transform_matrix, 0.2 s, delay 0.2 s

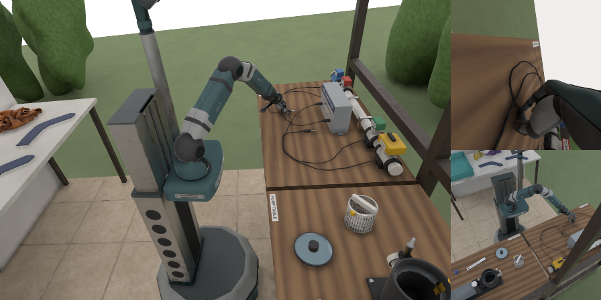R 437 603 14, 58 7 -81, -13 99 0, 13, tips 15 27 124, 15 66 125, 6 44 74. Base. Camera 368 -789 839, -17 77 -61, 99 13 -11
matrix: -0.803 -0.126 0.583 0.437 -0.102 0.992 0.075 0.603 -0.588 0.001 -0.809 0.014; gripper: 0.013; thumb: 0.015 0.027 0.124; index: 0.015 0.066 0.125; middle: 0.006 0.044 0.074
base: 0.000 0.000 0.000

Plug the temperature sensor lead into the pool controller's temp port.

matrix: -0.802 -0.126 0.584 0.437 -0.101 0.992 0.074 0.604 -0.588 0.000 -0.809 0.013; gripper: 0.004; thumb: 0.015 0.033 0.124; index: 0.015 0.059 0.125; middle: 0.006 0.043 0.074
